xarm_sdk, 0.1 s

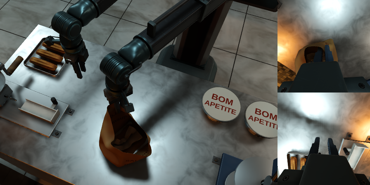R 720 -346 1022, 0 0 -100, 100 7 0, 22. L 804 -150 1022, 0 1 -100, -79 61 0, 6. Camera 1128 27 1775, -47 -16 -87, -37 93 3
right.set_servo_cartesian([719.8, -345.9, 1021.6, 180.0, 0.0, 93.9])
right.set_gripper_position(233)
left.set_servo_cartesian([803.6, -149.6, 1021.6, 179.9, 0.3, -127.8])
left.set_gripper_position(65)

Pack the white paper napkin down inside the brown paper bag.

right.set_servo_cartesian([719.8, -345.8, 1021.6, 180.0, 0.0, 93.9])
left.set_servo_cartesian([803.6, -149.3, 1022.4, 180.4, 0.3, -127.8])
left.set_gripper_position(33)
